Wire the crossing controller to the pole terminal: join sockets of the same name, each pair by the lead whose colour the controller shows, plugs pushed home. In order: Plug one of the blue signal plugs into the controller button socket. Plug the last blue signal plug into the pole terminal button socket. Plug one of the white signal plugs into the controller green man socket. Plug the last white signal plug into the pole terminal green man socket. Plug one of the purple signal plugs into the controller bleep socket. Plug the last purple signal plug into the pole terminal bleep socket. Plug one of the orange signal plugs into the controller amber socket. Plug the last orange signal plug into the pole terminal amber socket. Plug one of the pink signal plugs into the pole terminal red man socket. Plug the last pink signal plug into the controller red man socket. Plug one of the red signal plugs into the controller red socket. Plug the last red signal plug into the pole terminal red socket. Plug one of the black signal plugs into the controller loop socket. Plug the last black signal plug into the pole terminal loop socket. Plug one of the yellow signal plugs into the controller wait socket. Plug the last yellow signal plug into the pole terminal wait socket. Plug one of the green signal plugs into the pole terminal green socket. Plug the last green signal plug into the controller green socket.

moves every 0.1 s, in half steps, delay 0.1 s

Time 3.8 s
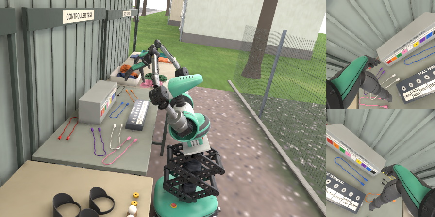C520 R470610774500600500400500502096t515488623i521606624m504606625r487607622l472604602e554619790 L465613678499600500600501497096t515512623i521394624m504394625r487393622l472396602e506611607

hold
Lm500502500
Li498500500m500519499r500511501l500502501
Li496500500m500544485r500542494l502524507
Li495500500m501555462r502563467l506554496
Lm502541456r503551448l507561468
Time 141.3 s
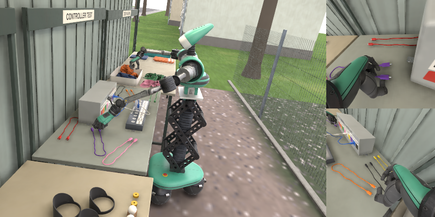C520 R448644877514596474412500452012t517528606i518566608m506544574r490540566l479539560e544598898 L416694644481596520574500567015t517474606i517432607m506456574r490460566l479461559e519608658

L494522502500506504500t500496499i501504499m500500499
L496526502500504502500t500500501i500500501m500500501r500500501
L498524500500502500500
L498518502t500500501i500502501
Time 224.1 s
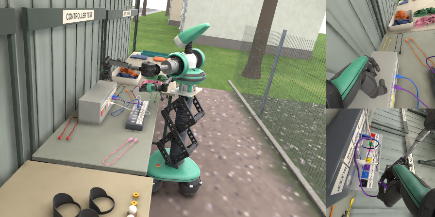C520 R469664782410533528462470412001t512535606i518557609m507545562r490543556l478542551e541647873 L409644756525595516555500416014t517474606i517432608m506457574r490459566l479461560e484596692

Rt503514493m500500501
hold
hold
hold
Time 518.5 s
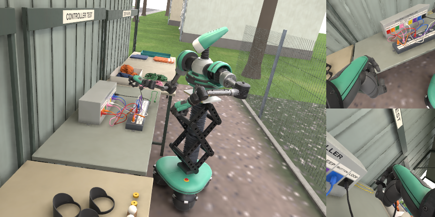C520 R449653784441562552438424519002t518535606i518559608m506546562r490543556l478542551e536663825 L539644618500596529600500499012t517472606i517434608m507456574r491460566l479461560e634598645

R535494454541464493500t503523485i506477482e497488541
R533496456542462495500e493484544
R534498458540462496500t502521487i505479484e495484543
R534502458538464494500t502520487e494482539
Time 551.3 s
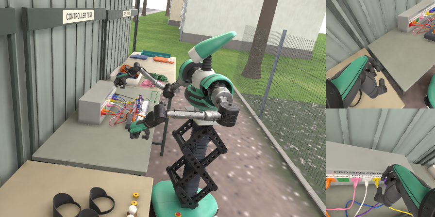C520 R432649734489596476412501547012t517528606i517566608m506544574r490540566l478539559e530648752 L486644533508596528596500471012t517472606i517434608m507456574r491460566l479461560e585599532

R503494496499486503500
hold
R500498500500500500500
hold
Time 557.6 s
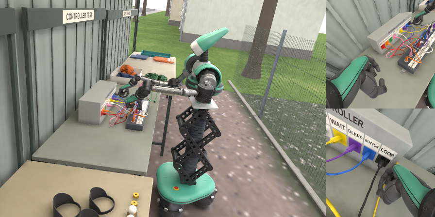C520 R435690789500598479400501505000t518540607i519552608m506544574r490540566l478539559e542652815 L471644623513596526589500455012t517472606i517434608m507456574r491460566l479461560e569599604

R500506502500500502500m500500497l500500497
Rm500500497r500500497l500501498
Rm500500497l500501498
Rr500501498
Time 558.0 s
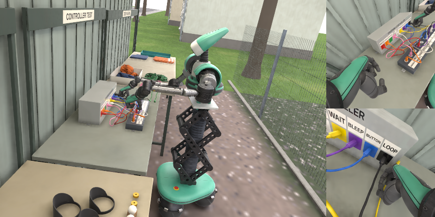C520 R435693790499598479400500505000t517540606i520551608m506544571r490540563l478539556e543653814 L472644623513596526589500455012t517472606i517434608m507456574r491460566l479461560e569599604

hold
Rr500501499
R500502500t500501499i500498499
R500506502
R498510502
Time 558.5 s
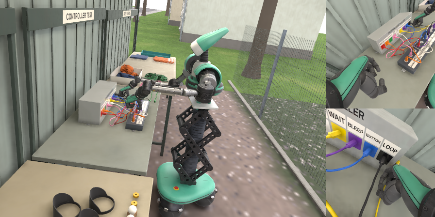C520 R435693790499598479400500505000t517540606i520551608m506544568r490541561l478540555e543653814 L472644623513596526589500455012t517472606i517434608m507456574r491460566l479461560e569599604

R498510502
R498510500
R500510500
R500512500
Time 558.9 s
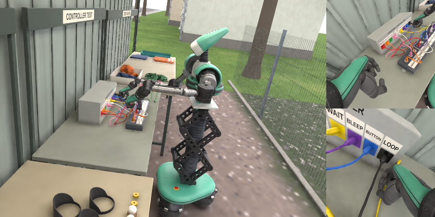C520 R434696790499598479400500505000t517539606i520551608m506544568r490541561l478540555e543653814 L472644623513596526589500455012t517472606i517434608m507456574r491460566l479461560e569599604

R500512500
R500510500
R502510500
R502510500
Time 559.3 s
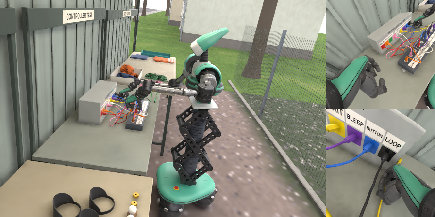C520 R434698790499598479400500505000t517539606i520551608m506544568r490541561l478540555e543653813 L472644623513596526589500455012t517472606i517434608m507456574r491460566l479461560e569599604

R500512500
R500510500
R500508500
R500500500t502511494i502490493
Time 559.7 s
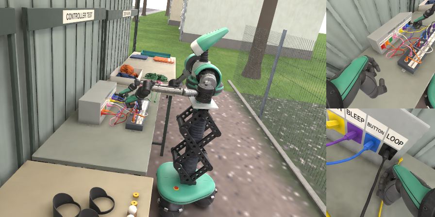C520 R434700790499598479400500505000t517539606i520551607m506544568r490541561l478540555e543653813 L472644623513596526589500455012t517472606i517434608m507456574r491460566l479461560e569599604

Rt503520487i504482486m500500499r500500499l501500499
Rt504525482i505478481m500500497r500501498l500501498
Rr500501497
Rm500500497l500501498
Rr500501497l500501498
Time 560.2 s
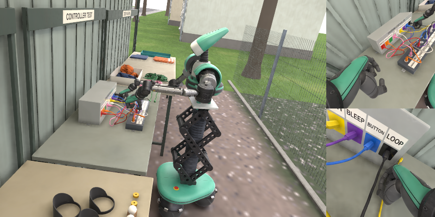C520 R434699790499598479400500505000t517541606i520550607m507544566r490542559l478541553e543654813 L472644623513596526589500455012t517472606i517434608m507456574r491460566l479461560e569599604

R501500504t504522482i505480482m500501498
R502498512500502500500t503518487i504484487m500500497r500501498l500501498
R505498521t502514489i503487490m500500497r500501498l500501498
R506498527t502510492i503491493m500501497r500501498
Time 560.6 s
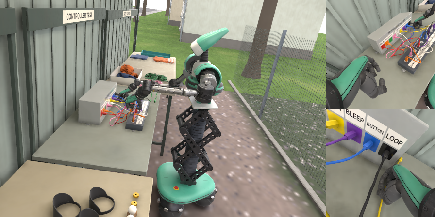C520 R434699791499598479400500505000t517541606i519550607m507545563r490543556l478542551e543653813 L472644623513596526589500455012t517472606i517434608m507456574r491460566l479461560e569599604

R505498532t503514489i504486489l500500499
R505498534t504523482i505480482m500501500l500499500
R505500532i506479482m500500502r499500501
R505500532l501499501
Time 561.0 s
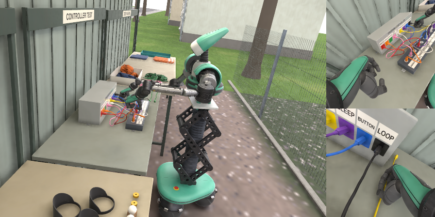C520 R436699797499598479400500506000t517540605i520550607m507545560r490544554l478543550e545653816 L472644623513596526589500455012t517472606i517434608m507456574r491460566l479461560e569599604

R505500534t505524481i506479481l501500501
R507500533
R507500531i506478480
R507500533
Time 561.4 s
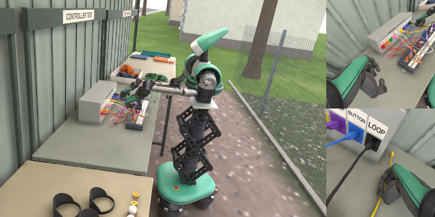C520 R437699805499598479400500506000t517541606i519550607m507545562r489543556l478542551e546652820 L472644623513596526589500455012t517472606i517434608m507456574r491460566l479461560e569599604

R505500534
R505500532
R507498531
R507498531
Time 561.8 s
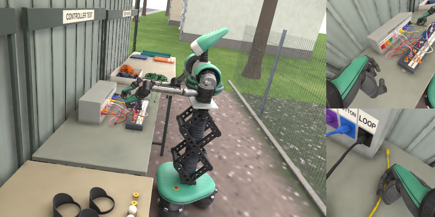C520 R438699811499598479400500506000t517541606i519550607m507545562r489543556l478542551e548651823 L472644623513596526589500455012t517472606i517434608m507456574r491460566l479461560e569599604

R507498531
R507500533
R509500533
R509500531
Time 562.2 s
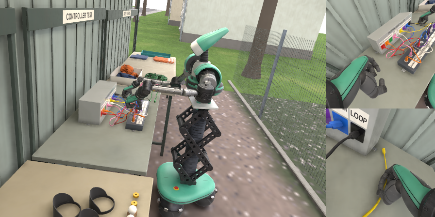C520 R439699817499598479400500506000t517541606i519550607m507545562r489543556l478542551e548650824 L472644623513596526589500455012t517472606i517434608m507456574r491460566l479461560e569599604

R507500531
R507500533
R509500533
R509500531
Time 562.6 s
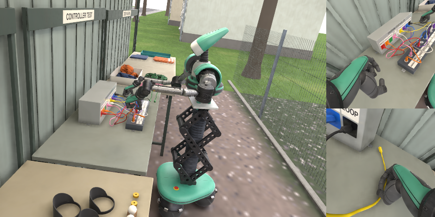C520 R440699824499598479400500506000t517541606i519550607m507545562r489543556l478542551e549649827 L472644623513596526589500455012t517472606i517434608m507456574r491460566l479461560e569599604

R507498531
R507498533
R509500533
R509500531
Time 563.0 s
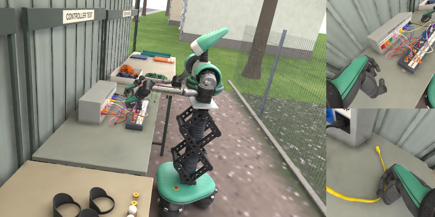C520 R442699831498598479400500506000t517541606i519550607m507545562r489543556l478542551e550648829 L472644623513596526589500455012t517472606i517434608m507456574r491460566l479461560e569599604

R509500531
R509500533
R509500533
R507500531
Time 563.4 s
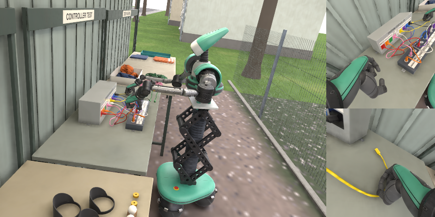C520 R444699838498598479400500506000t517541606i519550607m507545562r489543556l478542551e551646831 L472644623513596526589500455012t517472606i517434608m507456574r491460566l479461560e569599604

R507500531
R509500533
R509500533
R509500533
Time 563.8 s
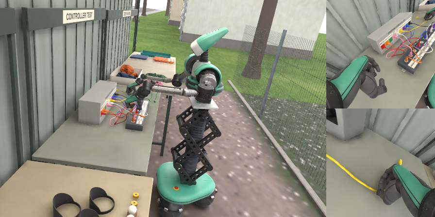C520 R445699844498598479400500506000t517541606i519550607m507545562r489543556l478542551e551645832 L472644623513596526589500455012t517472606i517434608m507456574r491460566l479461560e569599604

R507498531
R506494527
R505482519
R501462508
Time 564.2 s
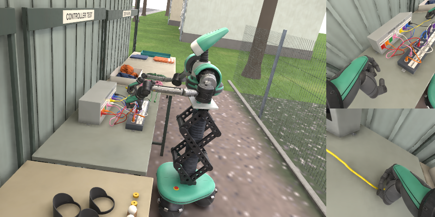C520 R447699850498598479400500506000t517541606i519550607m507545562r489543556l478542551e551643834 L472644623513596526589500455012t517472606i517434608m507456574r491460566l479461560e569599604

R500446500
R499440496
R500438498t504523482i505479482
R500438500t503513490i503490490m500500502r500499502l500499501
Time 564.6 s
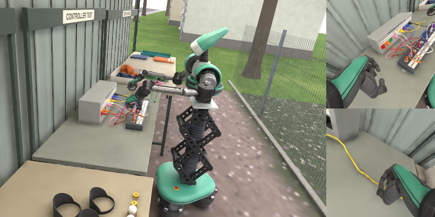C520 R447688851498598479400499506000t517541606i519550607m507545562r489543556l478542551e553641837 L472644623513596526589500455012t517472606i517434608m507456574r491460566l479461560e569599604

R500442500t501497499i500508499m500498507r500499505l501498505
R500454500t500486501i498519501m500497509r501497509l501497507
R500466500t500485502i498518502m500499509l501498507
Rt499487503r500499504
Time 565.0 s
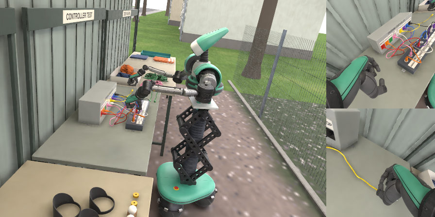C520 R447677851498598479400500506004t518533606i519562607m507543570r490541563l479539556e553638840 L472644623513596526589500455012t517472606i517434608m507456574r491460566l479461560e569599604

Rt499495500i499503500r500500502
hold
Rt500500499
R500498500
Rt500501500i500499500
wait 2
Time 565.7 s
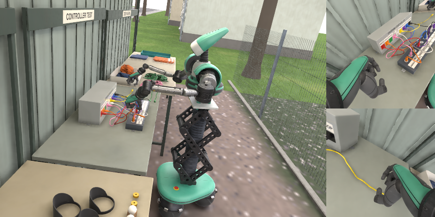C520 R447675851499598479400500506015t517526606i517568608m507543574r490540566l479539559e553638840 L472644623513596526589500455012t517472606i517434608m507456574r491460566l479461560e569599604

hold
R500498498
hold
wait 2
R500486500 L498498512500498500500
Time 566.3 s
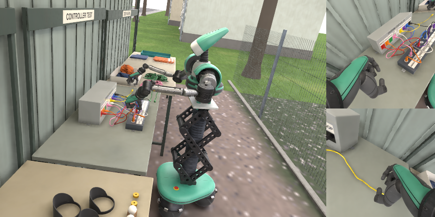C520 R447675851498598479400500506015t517526606i517568608m507543574r490540566l479539559e553638840 L472644623513596526589500455012t517472606i517434608m507456574r491460566l479461560e569599604

R502466498500498500500 L492498529500492500500
R503434495500492500500 L484500559500484500500
R508410489498486498500 L478500582498476500500
R514394474496474499500 L473500603498474500500
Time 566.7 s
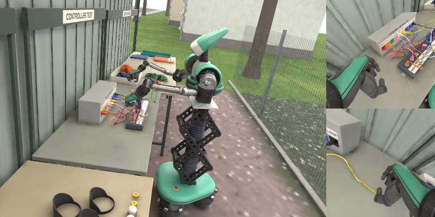C520 R448663849500598479400500500014t517526606i517568608m507543574r490540566l479539559e552634842 L468644634511596527593499464012t517472606i517434608m507456574r491460566l479461560e569599604

R524392456493464497500 L468498614498474500500
R537408436493454497500 L467500620500476500500
R546430425493448497500 L467500620500478502500
R544462427492448497500 L467500620500480502500e437502523
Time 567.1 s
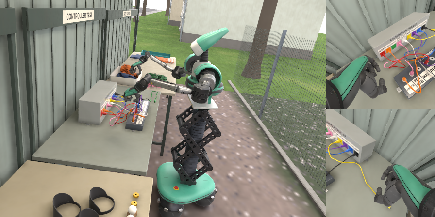C520 R454646839507597477403501475014t517526606i517568608m507543574r490540566l479539559e550630844 L462644655507596528598499478012t517472606i517434608m507456574r491460566l479461560e564600606

R536488440491452495500 L467498618500480500500
R522508460493464497500 L467500618500480500500
R511516478496478499500 L467502620500480500500
R505512491496490499500 L467502620500480502500
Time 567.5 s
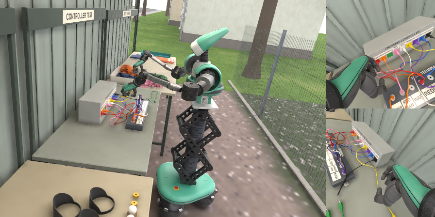C520 R461644828515596476415500447014t517526606i517568608m507543574r490540566l479539559e548630843 L455644684503596528600499493012t517472606i517434608m507456574r491460566l479461560e545602614

L467500618498478502500
L467500618498478502500e416500577
L467500620500478500500
L467502620500478500500
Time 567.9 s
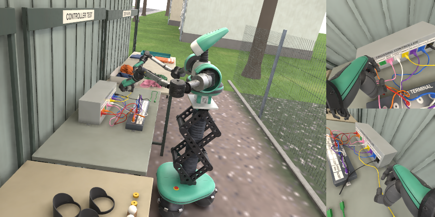C520 R461644828516596475416500445014t517526606i517568608m507543574r490540566l479539559e548631843 L447644708498596528600500508012t517472606i517434608m507456574r491460566l479461560e528602630

L469504618500476500500
L472504609500474502500
L476504597500474502500e457496603
L482506569498480502500
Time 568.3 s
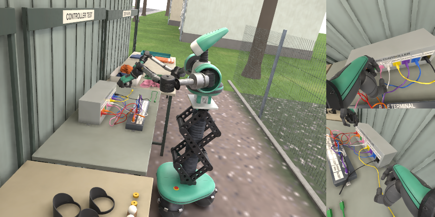C520 R461644828516596475416500445014t517526606i517568608m507543574r490540566l479539559e548631843 L442645729494596527597499523012t517472606i517434608m507456574r491460566l479461560e518604647

L488504542498488502500
L496506517
L499502504
hold
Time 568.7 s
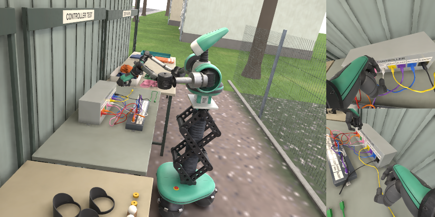C520 R461644828516595475416500446014t517526606i517568608m507543574r490540566l479539559e548630843 L439646737491596526595500531012t517472606i517434608m507456574r491460566l479461560e514603659

hold
hold
B502494493
B505483482
B508470469
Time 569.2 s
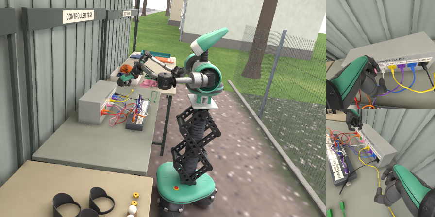C520 R462644829516596475416500446014t517526606i517568608m507543574r490540566l479539559e548630844 L439646738491596526595500530012t517472606i517434608m507456574r491460566l479461560e513603660

B511459458
B513449447
B514442439
B515437435
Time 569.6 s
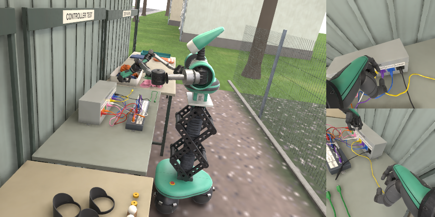C520 R469644858513596474410500456014t517526606i517568608m507543574r490540566l479539559e557630863 L436646771495596527598500519012t517472606i517434608m507456574r491460566l479461560e501603685

B515436433
B515436433
B514439435
B513444441
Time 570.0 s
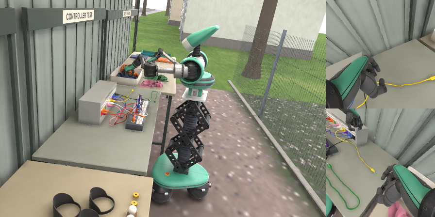C520 R488645906508595471403500474014t517526606i517568608m507543574r490540566l479539559e576630893 L440647826500596527600500500012t517472606i517434608m507456574r491460566l479461560e487603729

B512452450
B510463461
L501496490502500499500 B507474472
L498498490 B504487485
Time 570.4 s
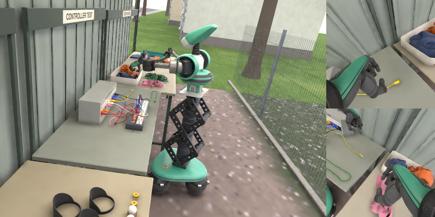C520 R510645940503595470401500489014t517526606i517568608m507543574r490540566l479539559e595630913 L450647869504596526599500485012t517472606i517434608m507456574r491460566l479461560e482603765

hold
hold
hold
hold
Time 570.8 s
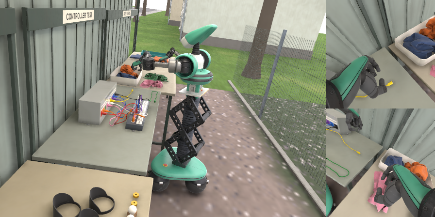C520 R514644944503596470400500491014t517526606i517568608m507543574r490540566l479539559e598630916 L452646874505596527598500482012t517472606i517434608m507456574r491460566l479461560e481603770

hold
hold
hold
hold
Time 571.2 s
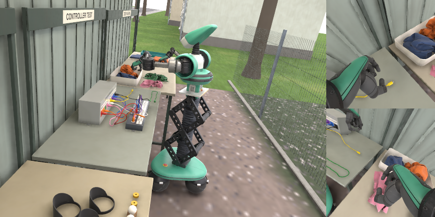C520 R514645945503595470400500491014t517526606i517568608m507543574r490540566l479539559e598630916 L453647875505596527598500482012t517472606i517434608m507456574r491460566l479461560e481603770

hold
hold
L500510500t500502500i500499500
L497526500500498500500
